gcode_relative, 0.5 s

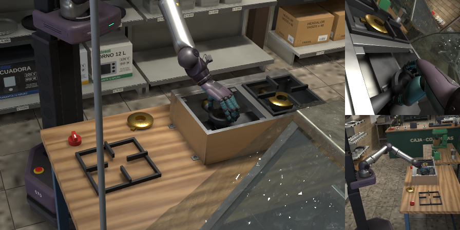R 774 36 92, 17 -1 -99, 97 19 17, 80, tips 15 2 124, 21 94 125, 4 99 125, -13 98 122, -27 92 108. Base. Camera 1597 -1296 1126, -51 65 -56, 77 64 4

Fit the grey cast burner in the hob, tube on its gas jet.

G91 G1 X-0.4 Y-0.8 Z-0.3 A0.0 B0.0 C0.0 S96.0
M100 (thumb) 0.8 -30.3 -3.3
M100 (index) 0.8 16.9 -0.2
M100 (middle) -0.2 13.8 0.0
M100 (ring) -0.2 10.6 -0.1
M100 (little) -0.1 10.6 -5.5
